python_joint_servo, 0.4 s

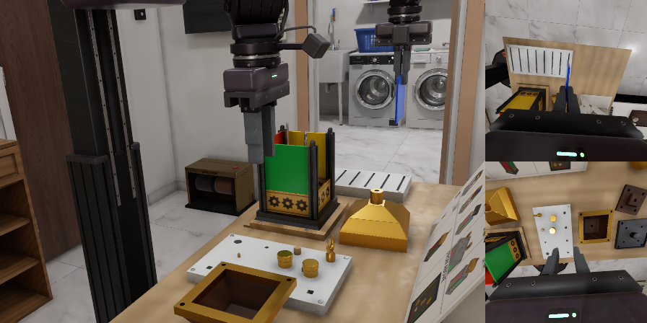R joints 88 48 -112 91 -67 -2 -46, 492 -265 207, 0 0 -100, 0 -100 0, 28. L joints 92 26 -113 61 -71 12 37, 604 221 248, 0 0 -100, 100 0 0, 3. Torso joints 945. Base. Camera 758 -798 376, -47 83 -29, 88 47 -6
right.servo_j([1.536, 0.835, -1.946, 1.595, -1.165, -0.038, -0.810])
right.gripper.move(0.028)
left.servo_j([1.603, 0.447, -1.979, 1.060, -1.232, 0.208, 0.644])
left.gripper.move(0.003)
torso.move(0.945)
base.move(0.000, 0.000, 0.000)

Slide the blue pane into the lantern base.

right.servo_j([1.536, 0.835, -1.947, 1.595, -1.165, -0.038, -0.811])
left.servo_j([1.707, 0.429, -1.972, 1.336, -1.261, 0.193, 0.912])
left.gripper.move(0.000)
